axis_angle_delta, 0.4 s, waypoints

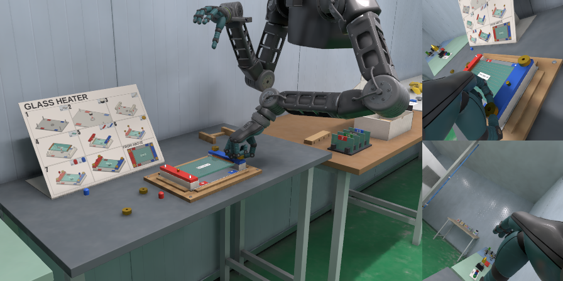R 419 42 449, 46 54 -70, 44 54 71, 96, tips 15 -12 123, 21 106 124, 4 106 125, -13 107 122. L 344 174 46, 0 1 -100, -100 -4 0, 8, tips 17 -30 105, 22 -62 107, 6 -44 71, -10 -40 63. Base. Camera 746 1420 546, -22 -92 -31, -97 24 0

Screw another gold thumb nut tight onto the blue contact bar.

right position: 0.1 0.0 0.0; rotation: -0.89 -0.42 -0.19 0.1
left position: 0.3 -0.2 0.1; rotation: -0.02 0.01 -1.00 47.8; gripper: 0.0; thumb: 0.3 -2.1 -1.1; index: -0.1 1.9 -1.0; middle: 0.0 0.0 -0.5; ring: 0.0 0.0 -0.5
base: 0.0 0.0 0.0
